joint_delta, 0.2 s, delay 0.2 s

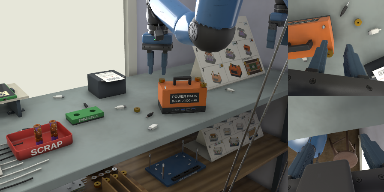R joints 40 2 113 0 -115 -40, 351 -443 188, 0 0 -100, 0 -100 0, 94. L joints -18 8 97 0 -105 -31, 464 94 143, 0 0 -100, 75 66 0, 34. Torso joints 830. Base. Camera -272 706 417, 75 -56 -36, -60 -80 0

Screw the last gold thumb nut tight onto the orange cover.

L565502454499546907500 B500500500
